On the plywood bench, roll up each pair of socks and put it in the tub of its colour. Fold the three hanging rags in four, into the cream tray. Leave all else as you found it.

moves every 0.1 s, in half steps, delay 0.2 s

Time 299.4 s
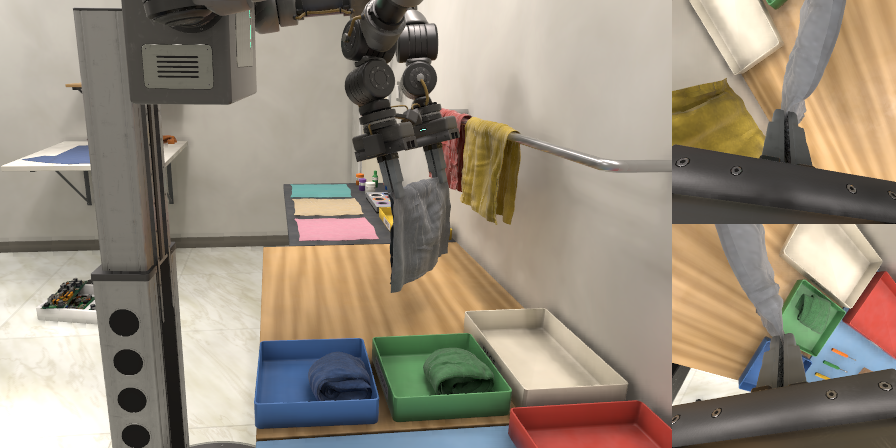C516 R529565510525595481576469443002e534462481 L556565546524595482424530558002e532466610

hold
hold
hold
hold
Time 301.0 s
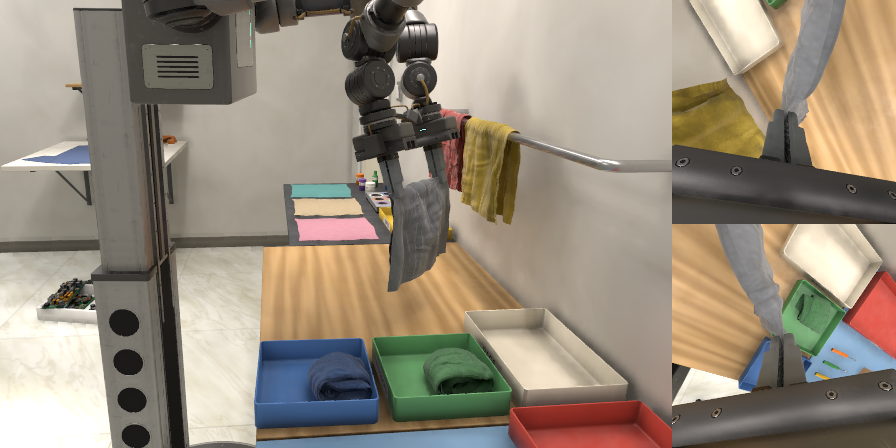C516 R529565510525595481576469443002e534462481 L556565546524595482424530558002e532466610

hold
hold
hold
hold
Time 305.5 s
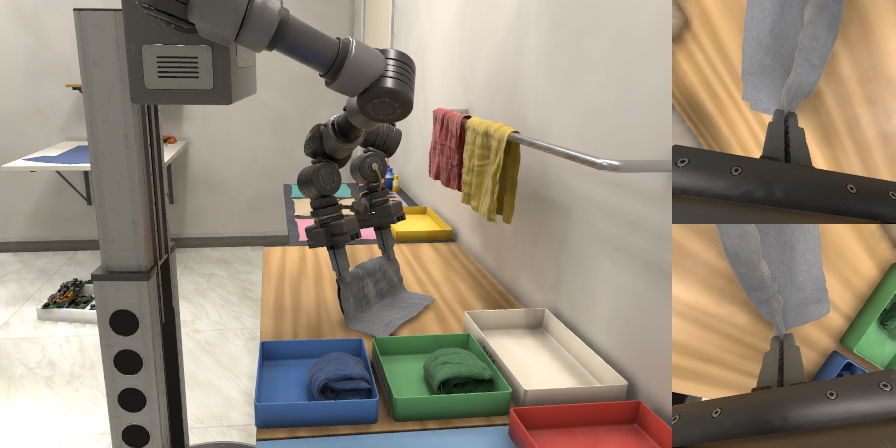C516 R504616528525595481576469443002e521515507 L531616565524595481424531557002e523512629

R476530516e476544502 L478530516
R479530514 L478530516
R478530516 L478530516e478532518
R483532514e475534506 L479532514e472540523
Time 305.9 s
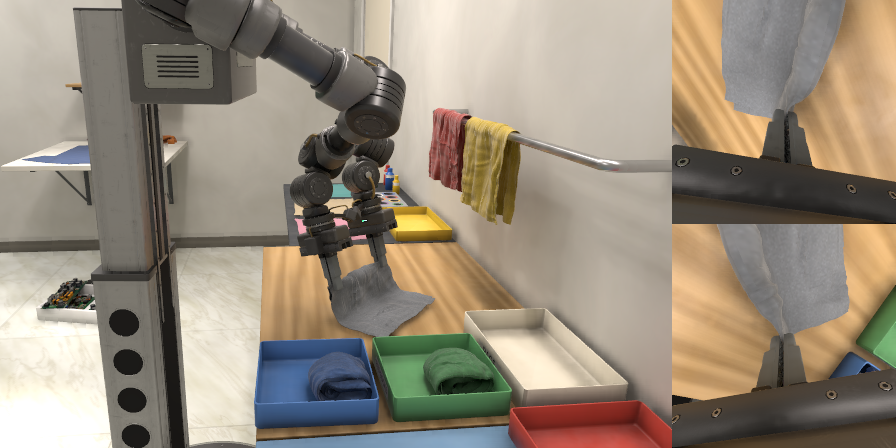C516 R500622532525595481576469443002e517523508 L527622568524595481424531558002e520517632

R483534514e472542497 L481534514e472538521
R483536512e470542499 L483536512498500498500
R483534512498500498500e468540503 L485534511
R481532512e463540504 L481532514498500496500
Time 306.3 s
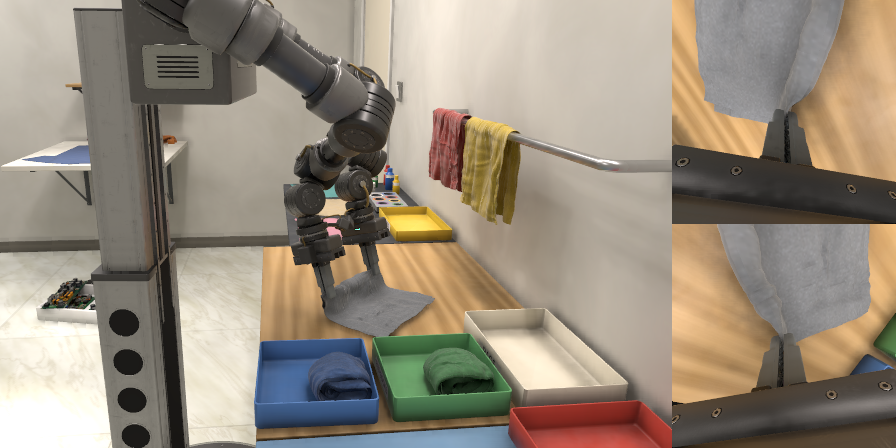C516 R496629535525595481576469443002e512530509 L523629571525595481424531557002e515523635

R476526516498500498500e465536509 L478526516e474526522
R478518516498500498500e469528513 L476518516498498498500e469526529
R483512514e475522512 L483510512496498498500e473522528
R489506507 L489506509498500498500e484512517
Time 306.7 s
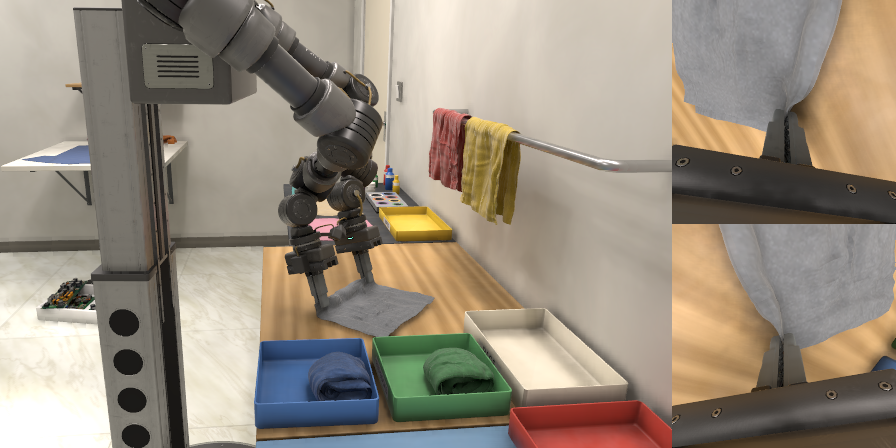C516 R493634537526594480575467443002e507535509 L520634573526594480425533557002e512527637

R496502502500498498500
hold
hold
L500500500
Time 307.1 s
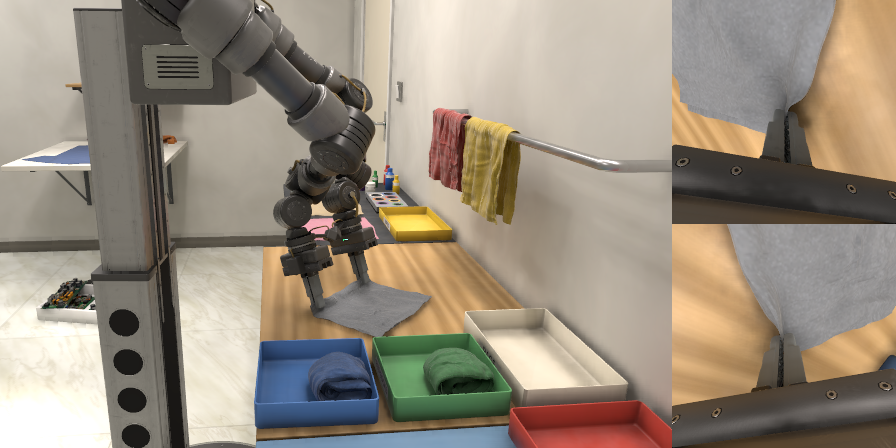C516 R491635538527594480575466444002e503538511 L518635574527594479425534557002e508530641

hold
R500500500500502500512 L500500500500500500512
L500498500
R500498498500502500526 L500496500500500500526
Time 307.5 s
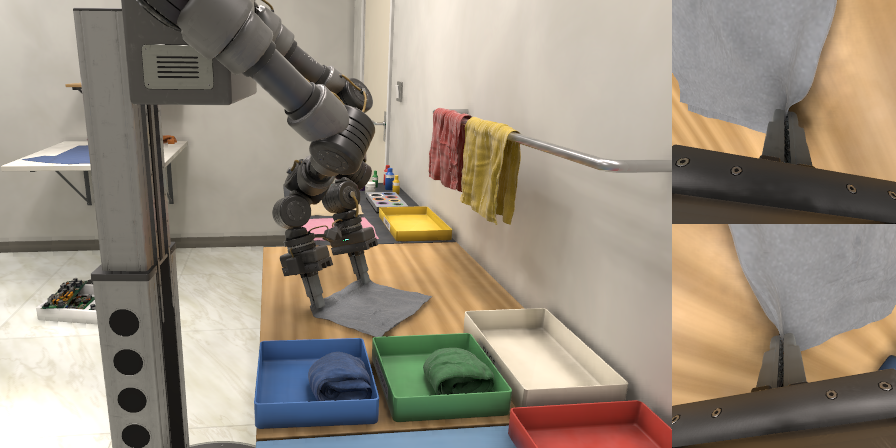C516 R491635538527594480575466443002e503538511 L518635574527594479425534557002e508530641

R500496498 L500496500
R500494500500500500514 L500496500500500500510
L500496500
R500488500500498502500 L500488500502498502500
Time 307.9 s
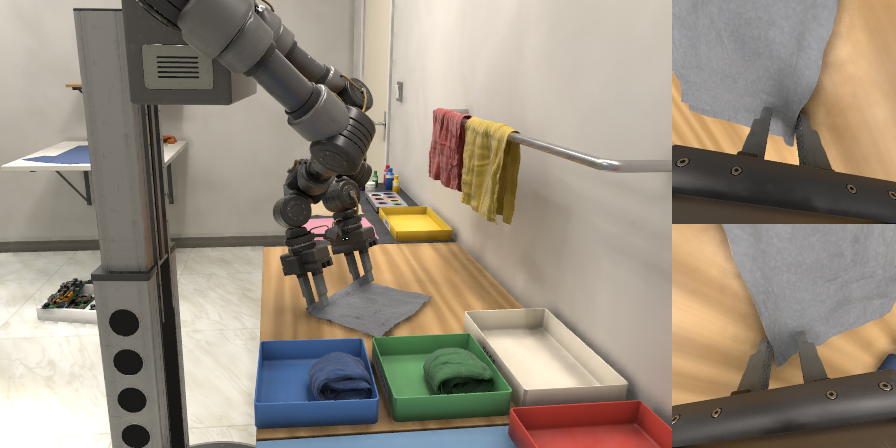C516 R491634538527594479575466443030e503538511 L518634574527594479425534557030e509529641

R502476498502496504500 L498476502504496504500
R504462496505494507500 L496462504505494507500
R509454495507490511500 L491454505505490511500
R513458493507484511504 L491456505507484511504
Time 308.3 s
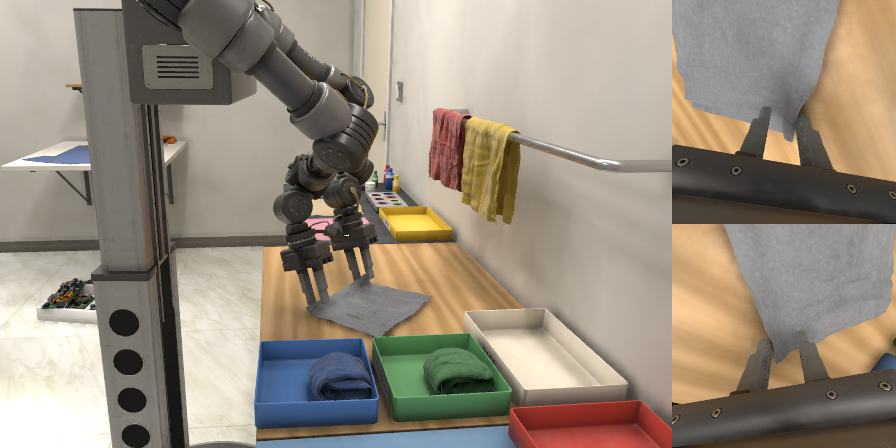C516 R491630538526595481577468444030e506536509 L518630575526595482423532556030e510527642

R519468492507480509500 L489468505505480511500
R523480488505476509506 L490480501505476509506
R529486487505472507500 L488486501503472508500
R536488485505466507500 L488488499501468508500e506502480
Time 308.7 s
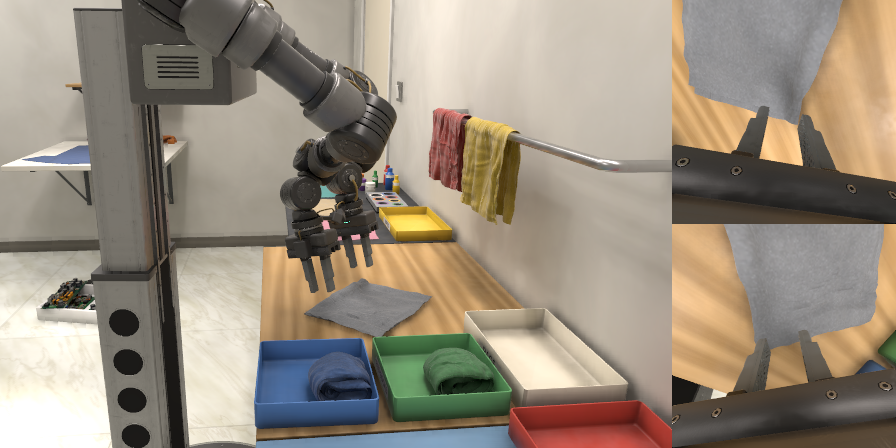C516 R495623537521597489585476453036e514531502 L516623576521597487415525547036e512525641

R542490484506464505500 L486490497499464508500
R546490486505462507504 L487492493499464508504
R546494486503462506500e531464449 L487494491499462508500
R547494490504460504500e531460453 L487494489499462508500
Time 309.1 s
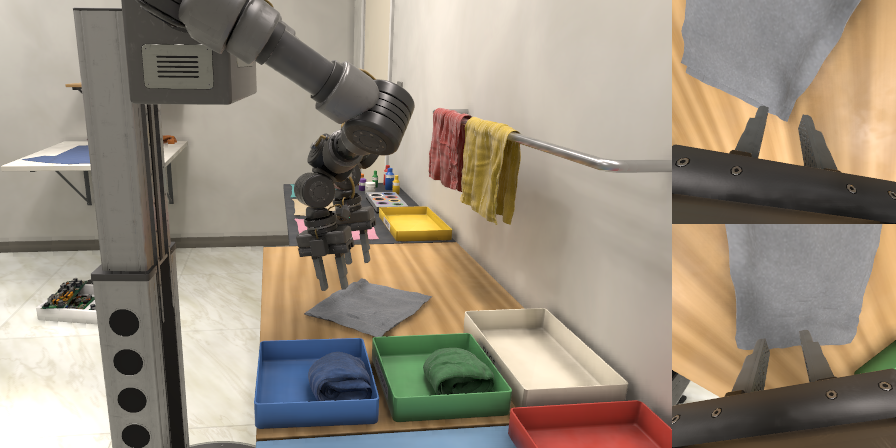C516 R502621534519598496594481473040e520525491 L514621575518598492406520527040e513526638

R545496492504460504500 L487496487497460506500
R543496494503460506504 L487498485497462506504
R541498494503462506500 L489498487497462506500
R538498498503464506500 L489500485497464506500
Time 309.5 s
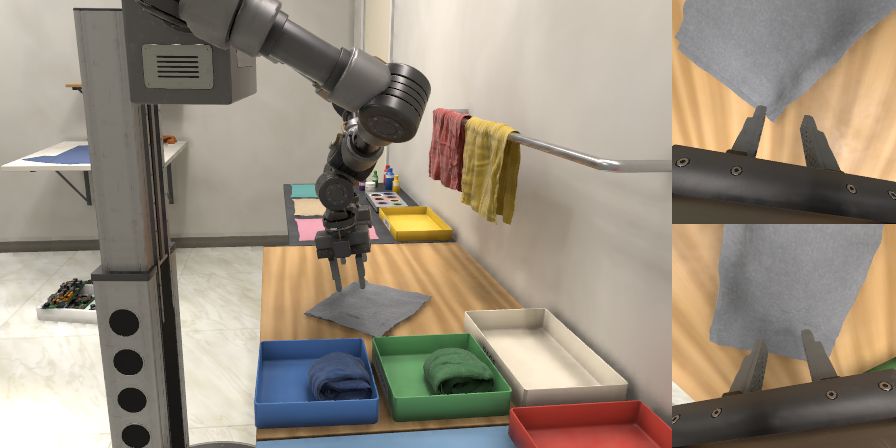C516 R511621532516599503599484498044e525518483 L511620573516599495401516501044e512529634

R536500497501464506500 L489500485497466506500
R536502499499464506504 L490502483497466506504
R534504501499466506500 L492504483497466506500
R534506503499466506500e503496490 L490508481497466506500e498512480
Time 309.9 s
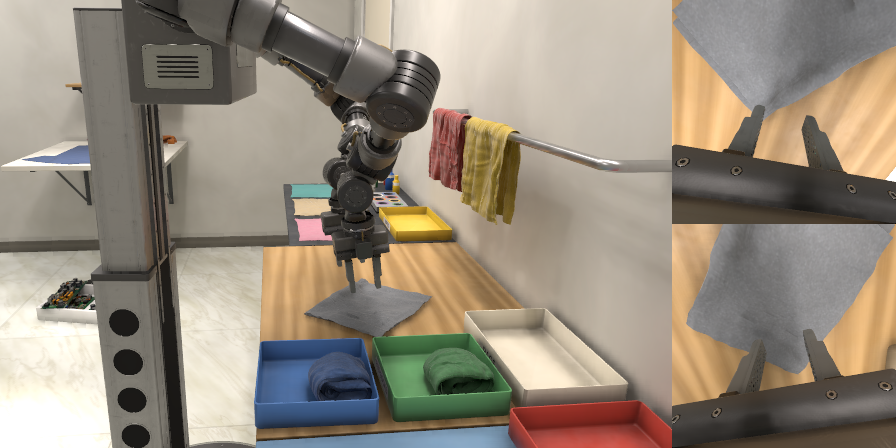C516 R518621532510599508597488522048e527514479 L509620570513599497403512478048e512531630

R534508503499466506500e497506488 L492508481498466504500e498512480
R532510503499466506504e497508494 L494510479496466504504e496512482
R530512505499466506500 L494510477496468504500e491516485
R530512505499466506500 L494514479496466504500
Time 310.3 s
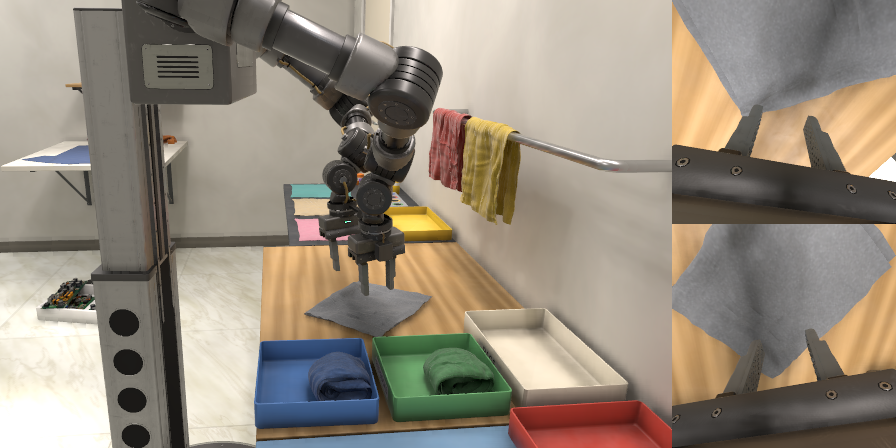C516 R524622532505599509591492540052e527513478 L508622567511599497409508459052e511533627

R529514507497466506500 L494514479496466504500
R529516509498466504504e494510524 L498518478496466504504
R527518511498466504500e490520523 L496518476496466504500
R523520508498466504500e488524525 L499520474496466504500
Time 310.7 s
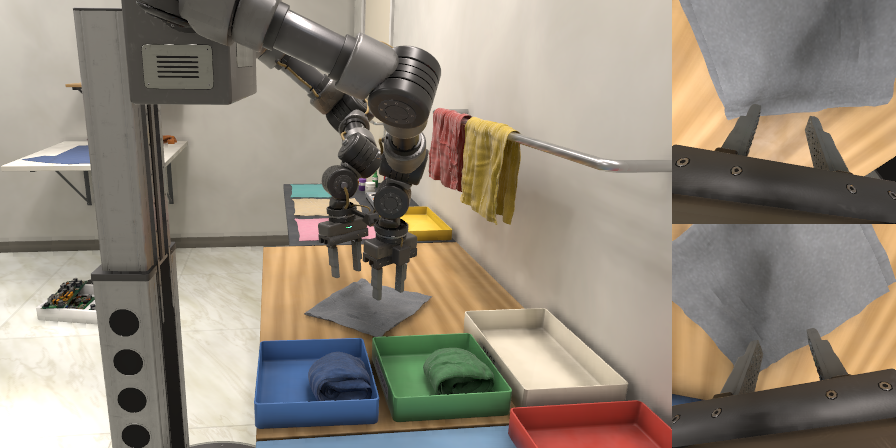C516 R530625534498600508578496562056e527514482 L507625562508600496422504437056e508537623

R523522508496464504500e487518535 L499520474496466502500
R521520508496468504504e486518539 L500520476496470502504
R517516510498474502500 L502516480496474502500
R510510505498484502500 L501512488498482502500
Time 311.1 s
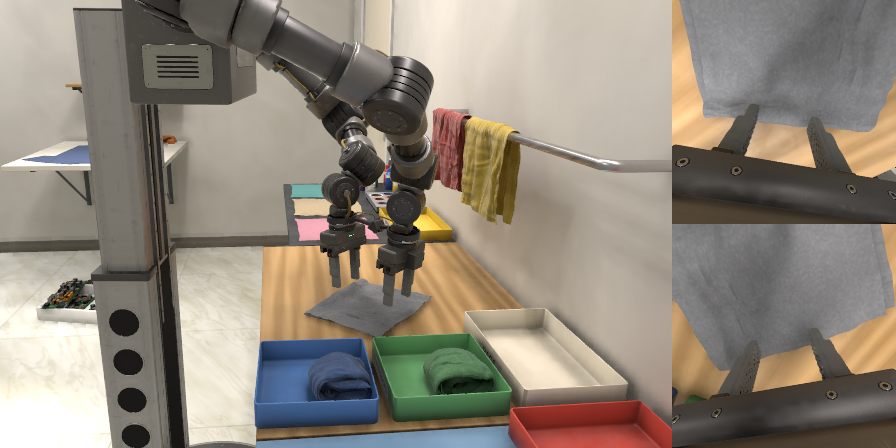C516 R535629535494600506562499578060e525518488 L507629557507600496438501422060e506541620

R506506503
R502502500500498500500
hold
hold
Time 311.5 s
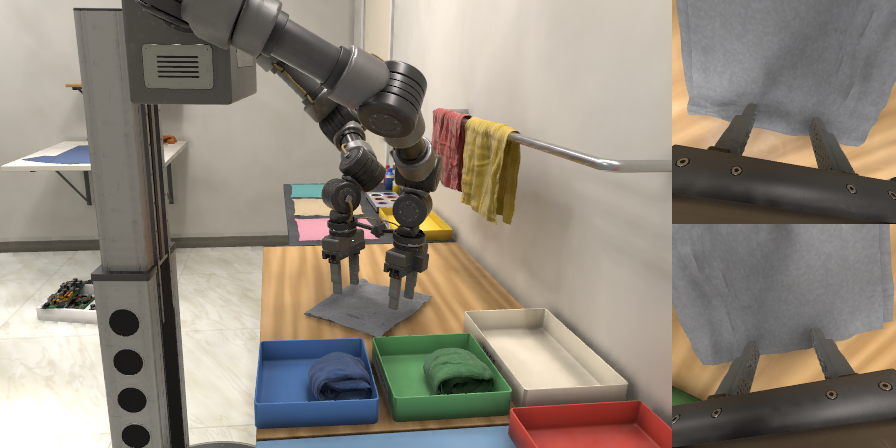C516 R536630536493600504556500583060e524519492 L507630556507600495444500417060e505543619

R500504500 L500506500
R500512498 L498512502
R500522498 L496522502
R500526498e485526505 L496526502500500498500
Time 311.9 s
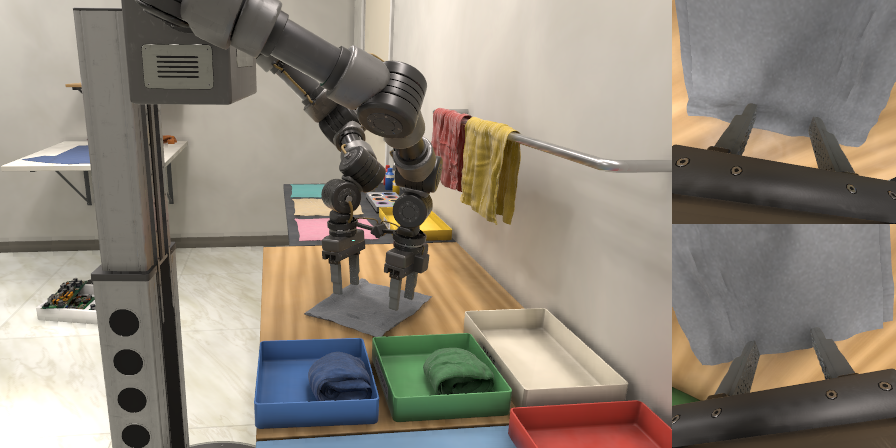C516 R536631536493600505556500583060e524519491 L507631556507600495444500417060e505543619

R500524500e484528502 L498524502
R500518498e486524501 L498518502
R500510498 L500510500
hold
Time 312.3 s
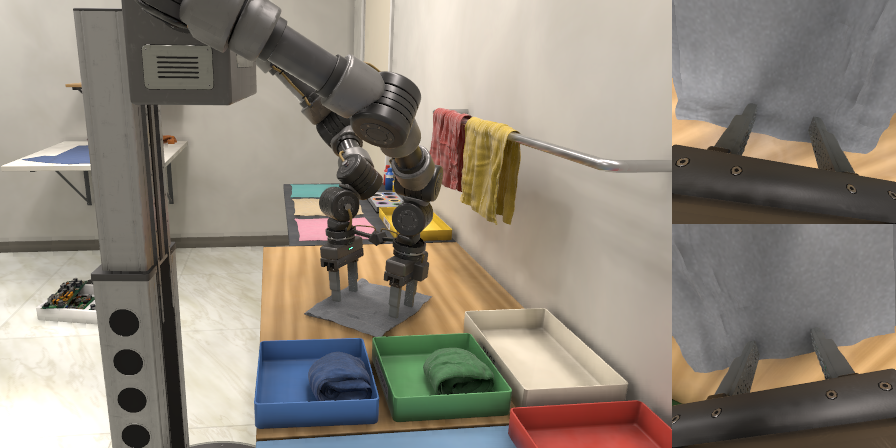C516 R536636536493600505556500583060e521524492 L506636556508600495444500417060e503545619

hold
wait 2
R500504500 L500502500
R500506500 L500504500
L500506500
